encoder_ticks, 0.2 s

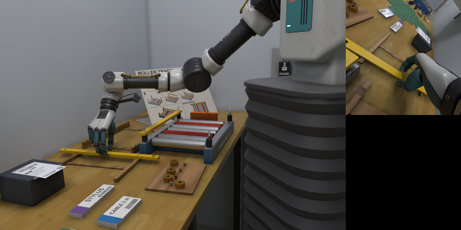R joints 31 34 58 66 -80 -74, 502 -427 37, 2 3 -100, 59 80 3, 31, tips 15 24 124, 23 70 125, 7 70 125, -10 40 66, -22 39 60. Torso joints 409. Base. Camera 596 598 380, -31 -92 -22, -94 33 -4
2399,2439,2703,2800,1135,1210,31,15,24,124,23,70,125,7,70,125,-10,40,66,-22,39,60,409,0,0,2048

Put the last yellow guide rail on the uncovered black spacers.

2406,2430,2669,2793,1149,1184,31,15,23,124,23,70,125,7,70,126,-10,40,66,-21,39,60,409,0,0,2048
